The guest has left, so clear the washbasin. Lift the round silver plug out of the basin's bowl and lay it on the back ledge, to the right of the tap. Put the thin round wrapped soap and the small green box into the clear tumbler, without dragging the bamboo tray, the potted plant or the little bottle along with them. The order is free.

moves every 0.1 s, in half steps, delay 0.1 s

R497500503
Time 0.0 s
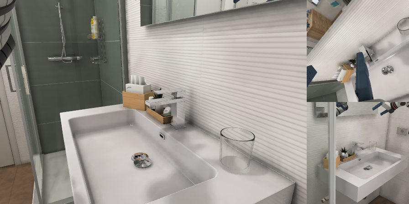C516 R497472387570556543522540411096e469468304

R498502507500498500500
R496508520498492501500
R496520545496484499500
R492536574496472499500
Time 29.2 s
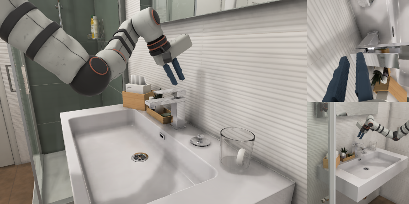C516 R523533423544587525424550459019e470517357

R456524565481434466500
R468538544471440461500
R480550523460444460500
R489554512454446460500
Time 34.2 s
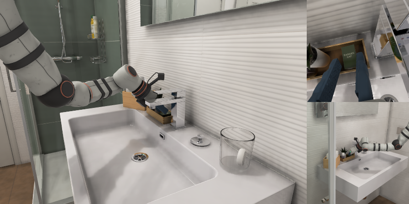C516 R517567442565570528548490413037e446527370

R506516504
R505514503
R505510503
R503506501
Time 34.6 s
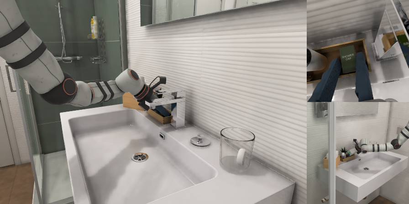C516 R519570443565571527548489413037e446526372

hold
hold
R497498499500500500482
hold
R497498499
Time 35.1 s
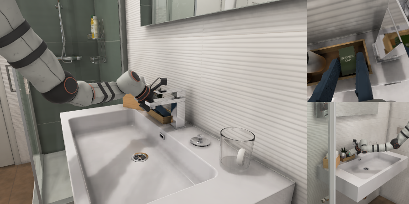C516 R520571443565571528548490413037e447525373

hold
hold
hold
hold
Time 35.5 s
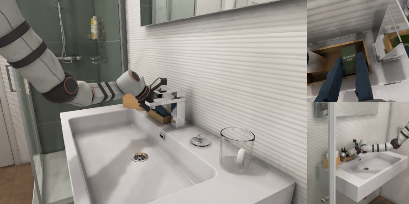C516 R520571443565571528548490413028e447525373

hold
R497482499
R496464499
R487454494
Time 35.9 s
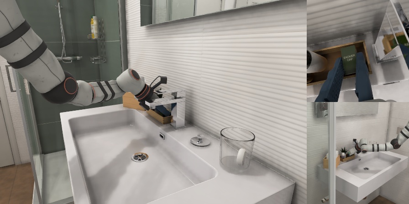C516 R519569443565571528548490413028e447525372

R479452488
R477456486505506503500
R477460486514514506500
R482462489530528514500
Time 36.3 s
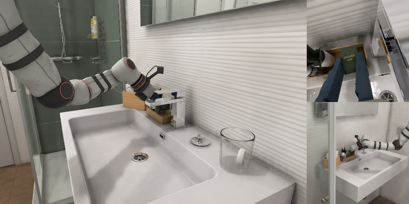C516 R515558440565571529545496411028e445528368

R489460491543542522500
R493456492552548530500
R494450496558550532500
R495446497559552534500
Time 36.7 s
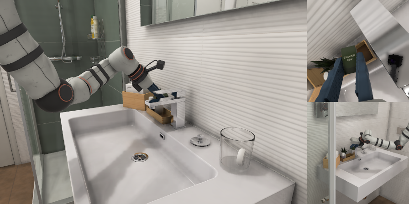C516 R513548439560572535509538408028e447528365

R496444495557552534500
R503444491553552535500
R510446486552554538500
R521450474546558540500
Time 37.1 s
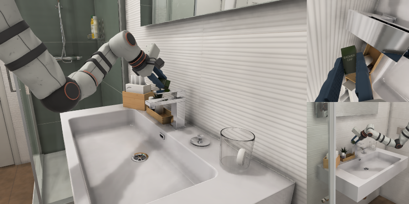C516 R514536437556572542460568438028e454527361

R531458461540562540500
R542470449532568536500
R547482437526572534500
R553492428521576531500
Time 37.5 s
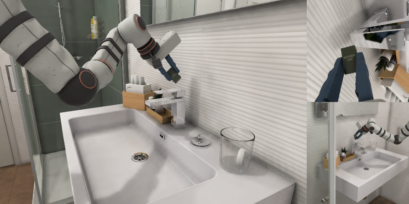C516 R524530426554577534421561488028e468520355

R557498421517580528500
R559504416516582522500
R562508411514582519500
R561510409515582514500
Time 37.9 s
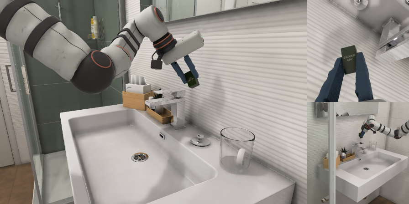C516 R535531411553584514419545539028e476513349

R559512408516584510500
R556514406516584505500
R553516410518582503500
R548518413521582502500
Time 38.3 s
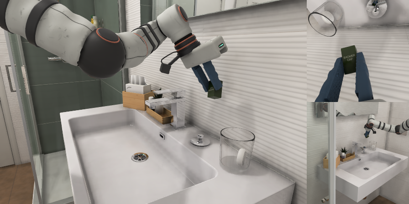C516 R549534391549587493457531585028e483504342

R543520417523582501500
R533522426525582500500
R527522439530578501500
R518522457530570503500
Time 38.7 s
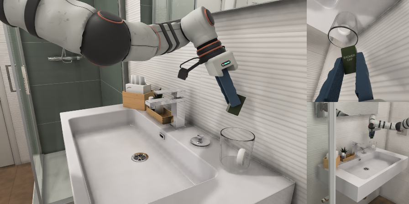C516 R558539374540590483516512598028e486498338

R509524470529560505500
R501522485520542504500
R498516492511524503500
R495508497507510502500
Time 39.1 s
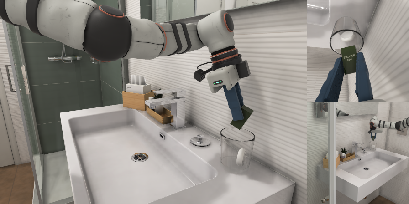C516 R561544368530594486555495584028e486496339

hold
R497498499500500500500
hold
hold
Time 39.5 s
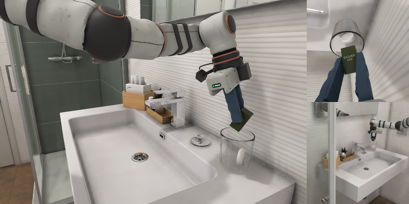C516 R561545368529595487556494583028e486496339

R496498499
hold
R496506499
R493522498
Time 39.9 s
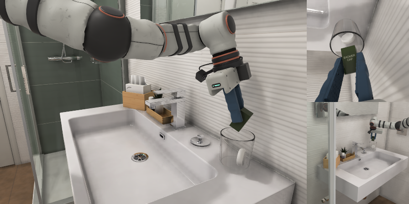C516 R561545368530595487556494583028e486496339

R494538500
R496548499
R498544501
R496534501
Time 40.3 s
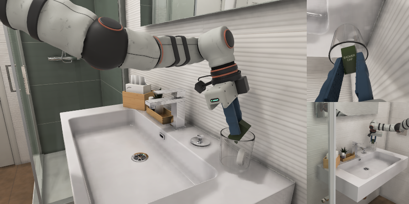C516 R560554368529595487556494583028e485500341

R496518499
R496506499
hold
hold
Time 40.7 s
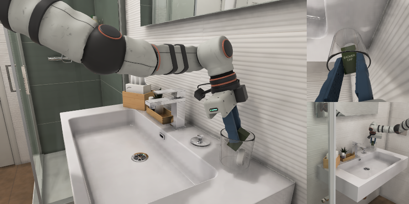C516 R560558368530595487556494583028e483502343

hold
hold
hold
R494498500
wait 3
R497498499500500500510
R497498499500500500505
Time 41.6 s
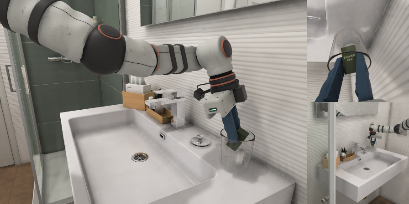C516 R560558368530595487556494583028e483502343

hold
hold
hold
hold
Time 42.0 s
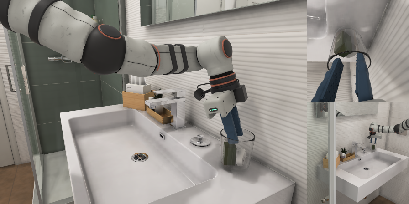C516 R560558368529595487556494583033e483502343

R496482499
R497464499
R497446499499502498500
R497436499497500499500
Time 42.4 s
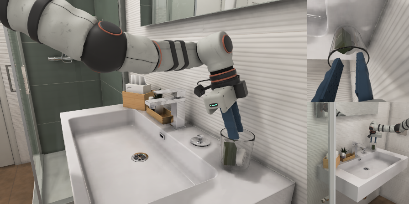C516 R560554368530595487556494583033e484501341

R496444499494492496500
R493462504491482492500
R479482513488474495500
R462496520488470502500
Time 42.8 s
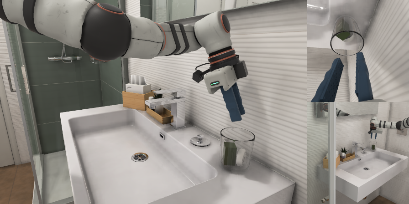C516 R559542369535592484548497588033e487494334

R433508515486476515500
R409514504482484529500
R404510489477490535500
R413504478476496535500
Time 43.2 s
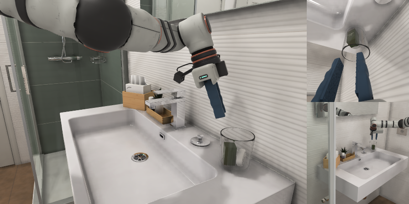C516 R547544372528594480534510594033e487492331

R433500480479498528500
R454498487487498519500
R474498491
hold
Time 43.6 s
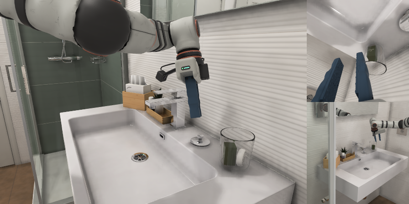C516 R532545368510594466527530591033e487492330

hold
hold
hold
hold
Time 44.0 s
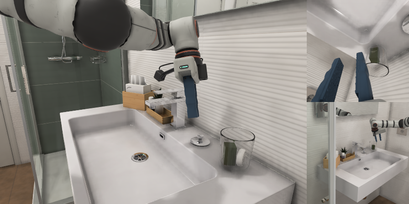C516 R532545368509594466527530591033e487491330

hold
hold
hold
hold
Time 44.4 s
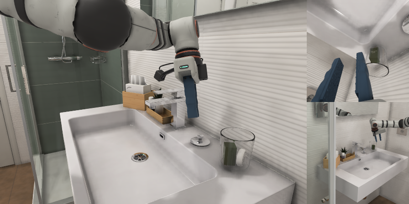C516 R532545368509594466527531591033e487491330

hold
